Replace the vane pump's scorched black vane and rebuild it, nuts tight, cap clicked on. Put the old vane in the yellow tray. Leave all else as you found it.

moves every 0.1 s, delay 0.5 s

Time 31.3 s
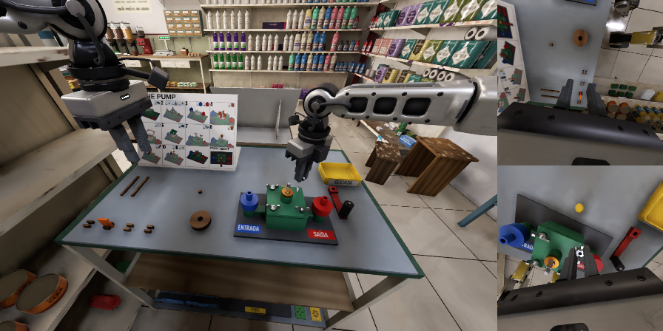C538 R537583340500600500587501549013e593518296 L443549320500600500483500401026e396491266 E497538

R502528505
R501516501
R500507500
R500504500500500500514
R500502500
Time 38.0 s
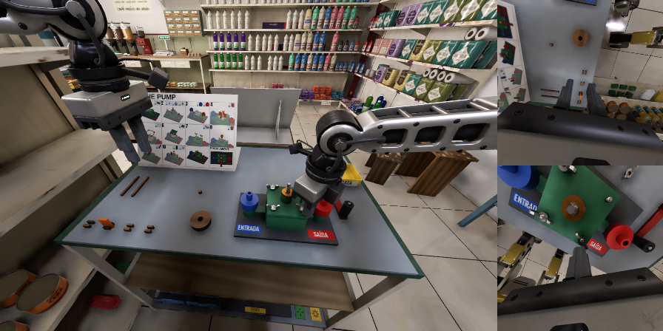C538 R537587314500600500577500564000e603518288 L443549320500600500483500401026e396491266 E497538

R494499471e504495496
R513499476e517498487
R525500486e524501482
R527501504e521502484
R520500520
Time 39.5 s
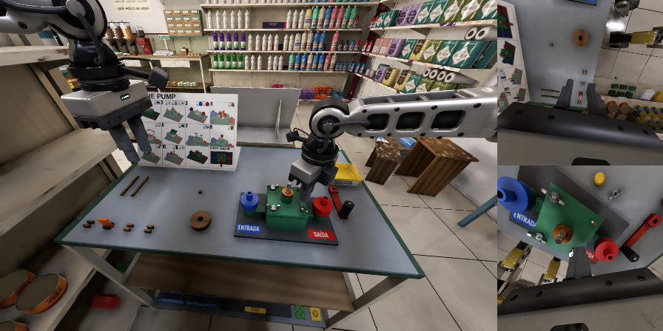C538 R535584322500600500577500564000e599516291 L443549320500600500483500401026e396491266 E497538

hold
R500508500500499500500
R500515500500498500500
R500515500500498500500
R500511500
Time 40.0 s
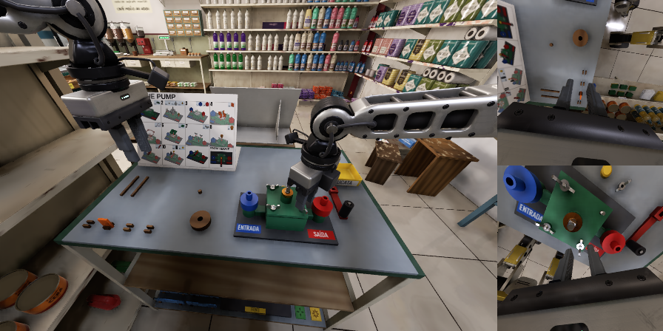C538 R533583317500600500577500564027e599515291 L443549320500600500483500401026e396491266 E497538

R500507500500499500500
R500503500500499500473
R500501500
hold
hold
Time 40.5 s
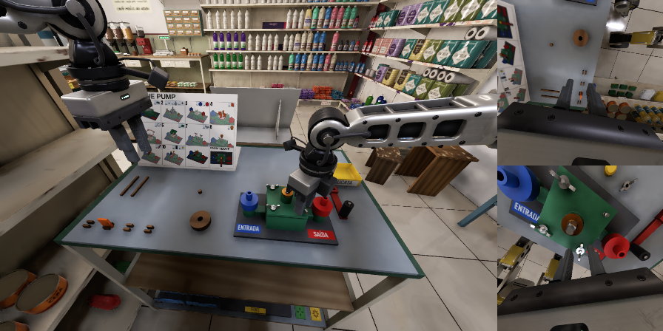C538 R533588317500600500575500566027e599517292 L443549320500600500483500401026e396491266 E497538

R500499500
R500491500
R500482500
R500475500e502487495
R501475502500501500500e501486495
R507487512500506500500
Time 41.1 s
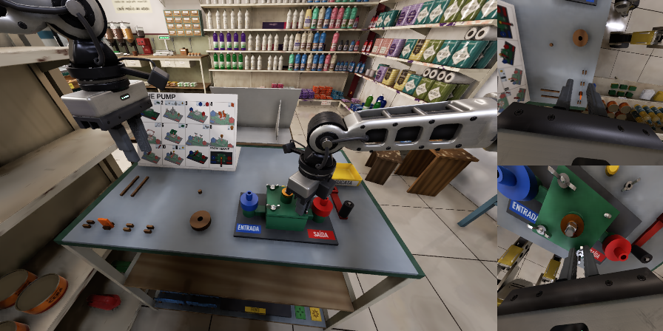C538 R533589317500600500575500566013e599518292 L443549320500600500483500401026e396491266 E497538

R514503524500513500500
R521517535500522500500
R524523541500529500500
R526526543500532500500
R525528543501532500500
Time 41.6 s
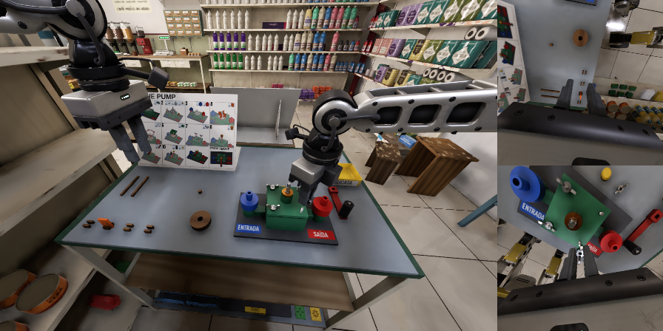C538 R534579319500600500577500564013e600514290 L443549320500600500483500401026e396491266 E497538

R524531541501532499500
R522535537501528499500
R516537528501517500500
R510536518501506500500
R505527509e493509505
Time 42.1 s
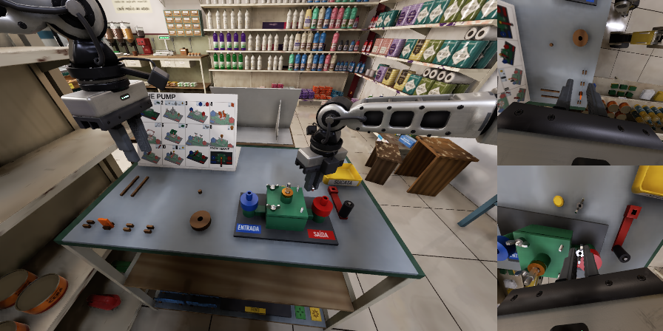C538 R545589337500600499597501524013e600519291 L443549320500600500483500401026e396491266 E497538

R501516503e496505503
R499507500e499504501
R499505499500500500514e500503500
hold
hold
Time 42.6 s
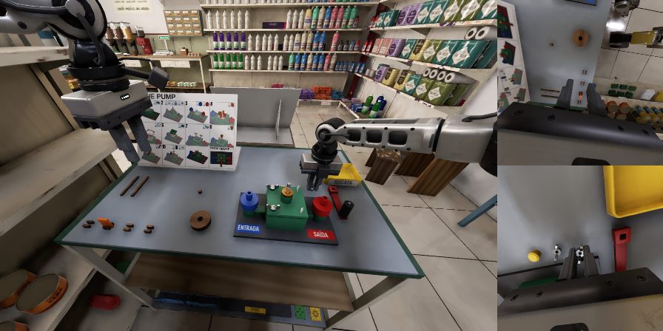C538 R554607352500600499600500491013e595529296 L443549320500600500483500401026e396491266 E497538

R500500500
hold
hold
R500487500
R500473500
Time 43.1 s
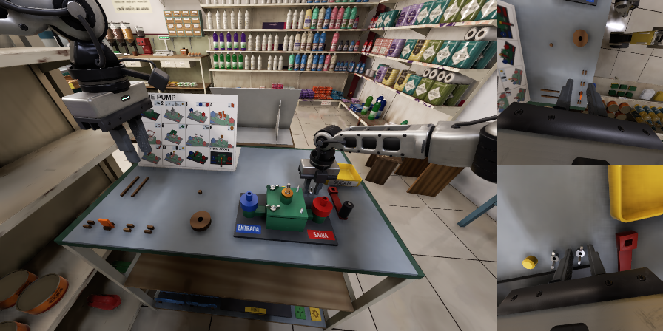C538 R554611352500600500600500491027e594531297 L443549320500600500483500401026e396491266 E497538

R498458498
R495450494
R489448489500499500500
R483451483500495500500e502475493
R476460474500485500500e500477494
R469470467499476500473
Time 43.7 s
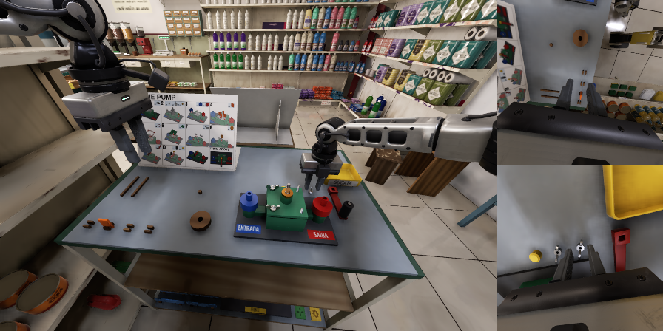C538 R554604352500600500600500491027e594529297 L443549320500600500483500401026e396491266 E497538

R465479463499473500500
R463484461500475500500
R463486460500476500500
R463489460499476500500
R464497463499476500500
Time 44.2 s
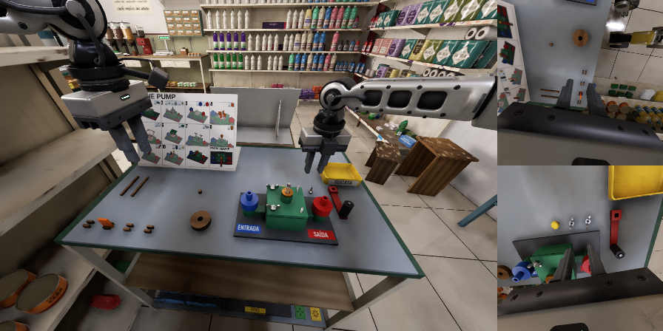C538 R545578343500600501600500506024e597516293 L443549320500600500483500401026e396491266 E497538

R468507467499478500500
R478520476499486500500
R487529486500495501500e491509508
R494527493e495508505
R498518498
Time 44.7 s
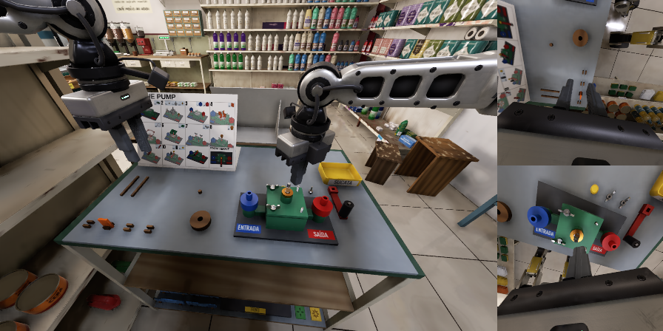C538 R524571320500600500584500554000e591510294 L443549320500600500483500401026e396491266 E497538

R500508500
hold
hold
R500500500
R500502500
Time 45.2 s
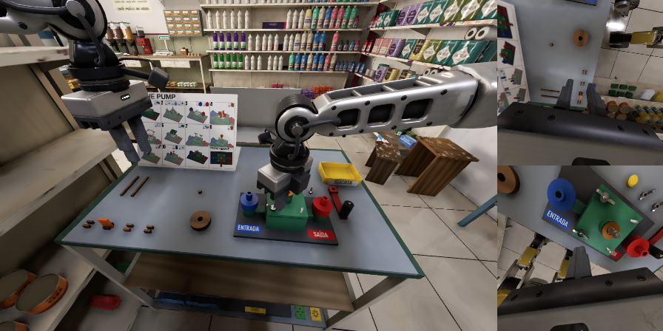C538 R517582313500600500577500564000e586513298 L443549320500600500483500401026e396491266 E497538

R500509500
R501515502
R507512512
R511505523
R502500528
R489500527
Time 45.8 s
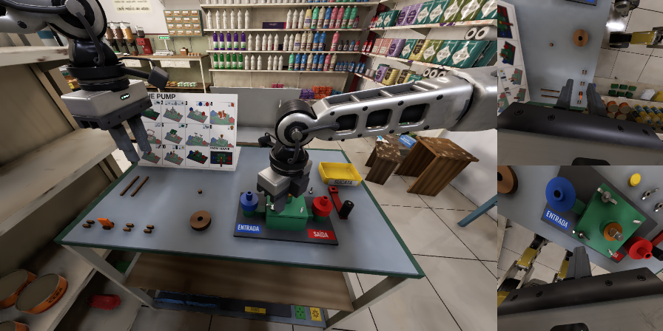C538 R517583313500600500577500564000e586513298 L443549320500600500483500401026e396491266 E497538

R475500512
R471500494
R481499479
R495499471
R514499476e515492492
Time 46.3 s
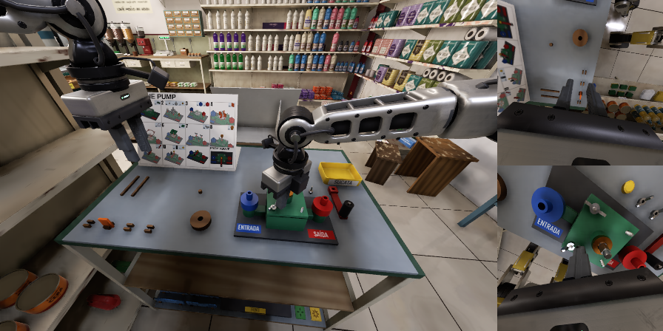C538 R519587322500600500577500564000e584517300 L443549320500600500483500401026e396491266 E497538

R526500487e523496489
R527500505
R520500521
R504500528
R487500526
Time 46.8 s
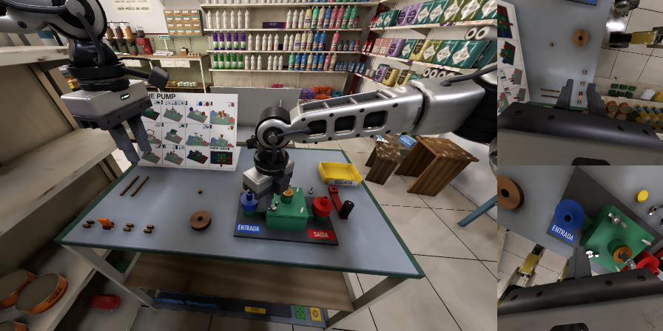C538 R511587315500600500577500564000e581515301 L443549320500600500483500401026e396491266 E497538

R475500513
R471500496
R481499480
R494499471
R513499476
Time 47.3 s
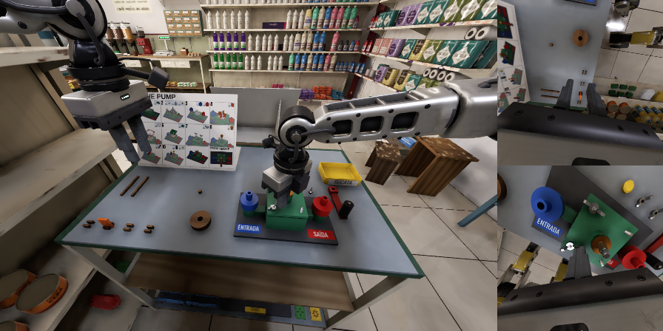C538 R519587320499600499577501564000e587516299 L443549320500600500483500401026e396491266 E497538

R526500487
R527500506e521499490
R520500521
R504500528
R487500525
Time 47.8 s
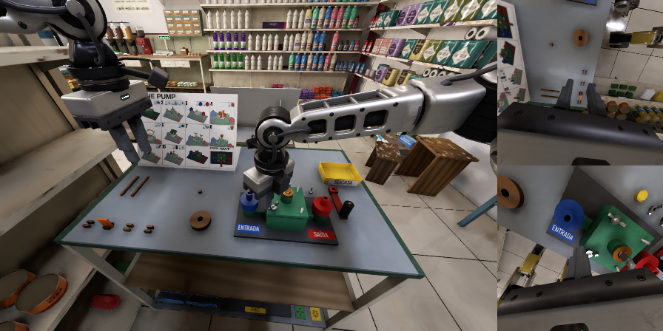C538 R511587315500600500577500564000e582516301 L443549320500600500483500401026e396491266 E497538

R474500513
R471500496
R482499480
R495499471
R513499476
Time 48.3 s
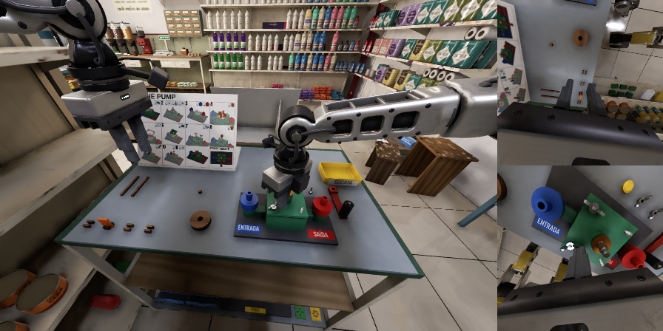C538 R519587321500600499577501564000e584516300 L443549320500600500483500401026e396491266 E497538

R525500486
R528500505
R520500521e512500494
R505501528
R487500526
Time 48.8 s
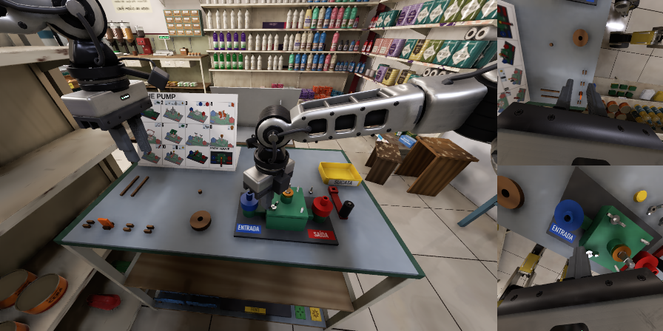C538 R511587315500600501577500564000e581515301 L443549320500600500483500401026e396491266 E497538

R474499513
R471500496
R482500479
R495500471
R513499476
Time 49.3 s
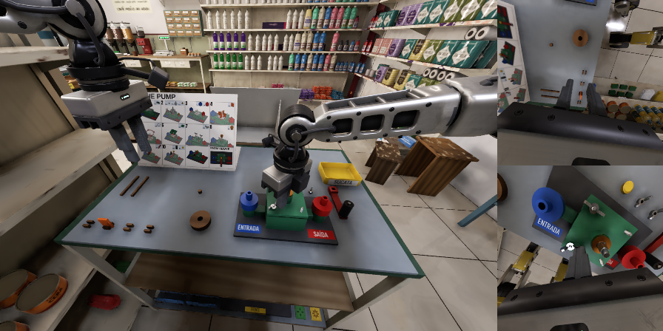C538 R519587321500600499577501564000e584516300 L443549320500600500483500401026e396491266 E497538

R525500485
R527500504
R520500520
R505500527
R489499524
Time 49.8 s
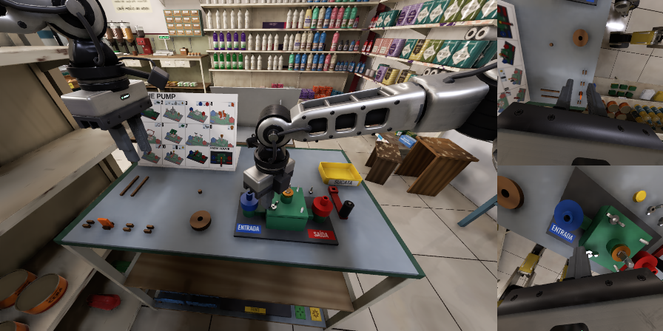C538 R511586317500600501577499564000e579515302 L443549320500600500483500401026e396491266 E497538

R488493514e485495506
R496488502
R498491490
R494497482500500500527
R494499487
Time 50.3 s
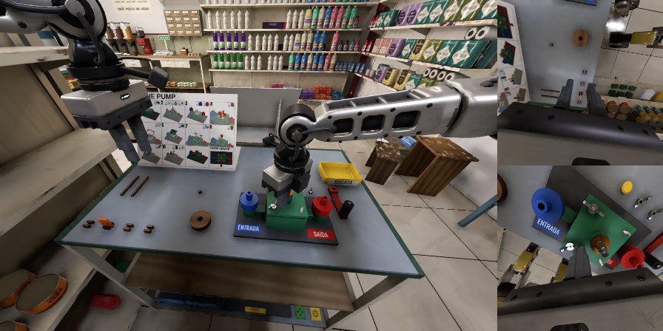C538 R519586320499600500577501564000e587516299 L443549320500600500483500401026e396491266 E497538

hold
R500500499
hold
hold
hold
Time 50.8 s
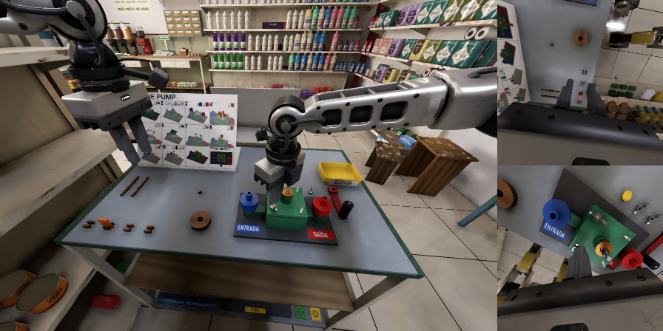C538 R515583319500600500577500564026e583514300 L443549320500600500483500401026e396491266 E497538

R500508500
R500515500
R500515500500501500500
R500510500
R500506500
R500503500500500500473
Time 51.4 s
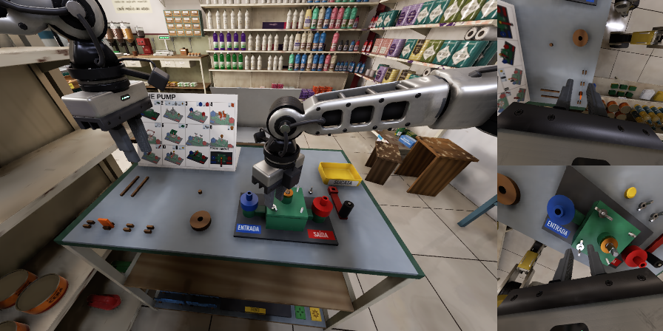C538 R515584318500600500577500564027e583514300 L443549320500600500483500401026e396491266 E497538

hold
R500501500
hold
R500499500
R500492500
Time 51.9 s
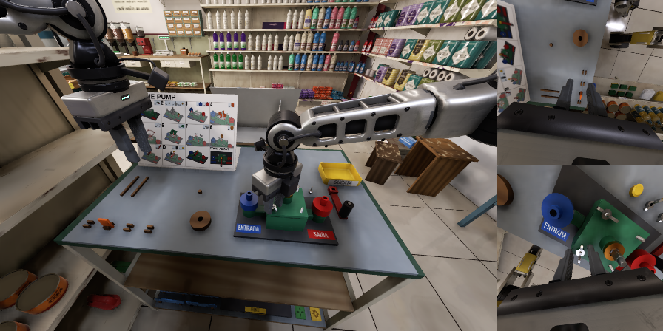C538 R515589318500600500577500563027e583517301 L443549320500600500483500401026e396491266 E497538

R500481501
R499471504
R498467510500501500500
R495477521500509500500
R492492533500519500500e482494505
R491509543500527499500e475503510
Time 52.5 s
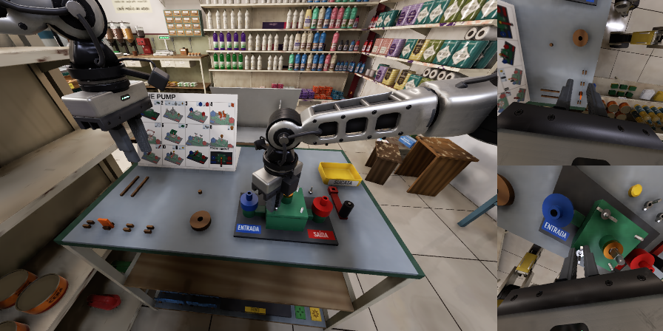C538 R515587318500600500577500563013e583516301 L443549320500600500483500401026e396491266 E497538

R490520548500533500500
R490529548500536500500
R490535545501536500500
R492541538502526500500
R494546530501515500500
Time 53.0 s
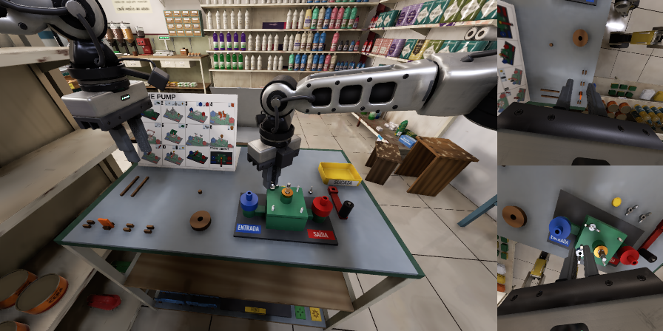C538 R512577332500600500590500543013e576512302 L443549320500600500483500401026e396491266 E497538

R496546520501506500500
R497542512
R499530505
R500518501
R500508500
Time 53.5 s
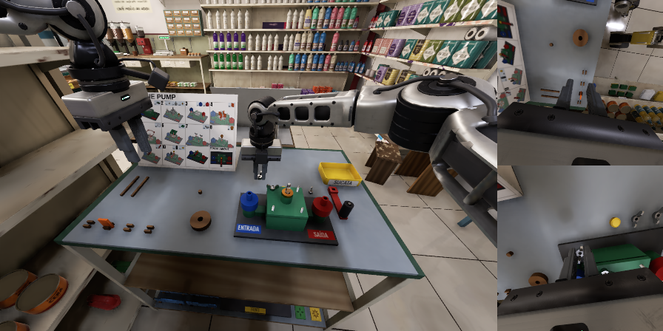C538 R507596353500600499600500492013e560526308 L443549320500600500483500401026e396491266 E497538

R500504500500500500514
hold
hold
hold
hold
